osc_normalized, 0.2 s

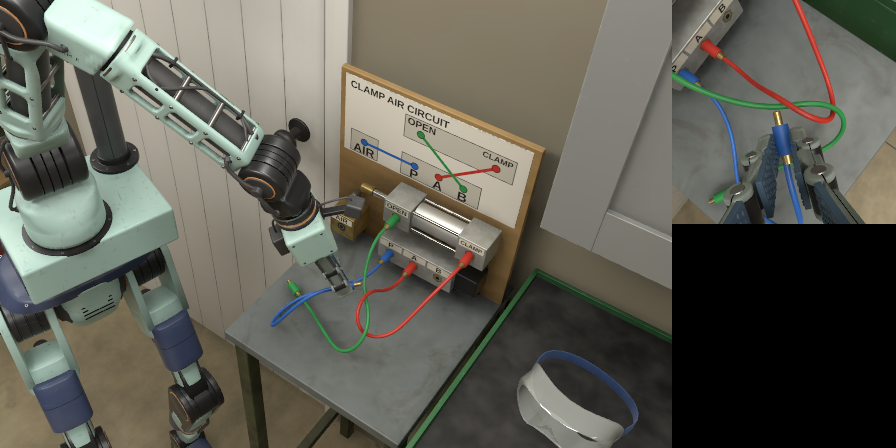R 404 303 157, 12 33 -94, 94 -34 0, 14. Base. Camera 1011 -149 1075, -56 41 -72, 58 81 1

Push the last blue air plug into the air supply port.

[-0.271, 0.078, -0.055, -0.003, 0.000, 0.245, 1.00, 0.000, 0.000, 0.000]
